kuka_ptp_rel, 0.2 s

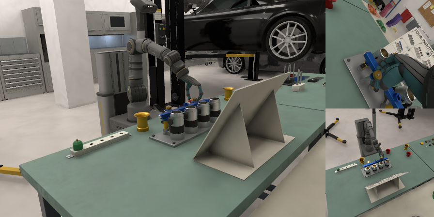R joints 28 -11 23 116 26 43 -37, 448 30 122, -2 -1 -100, 95 31 -2, 31, tips 13 18 104, 18 61 105, 3 62 106. Torso joints 430. Base. Camera 1188 -921 419, -68 68 -28, 71 70 -4

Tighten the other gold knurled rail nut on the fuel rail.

PTP_REL {A1 -1.41, A2 9.23, A3 -3.97, A4 -9.44, A5 3.85, A6 15.64, A7 -24.60}
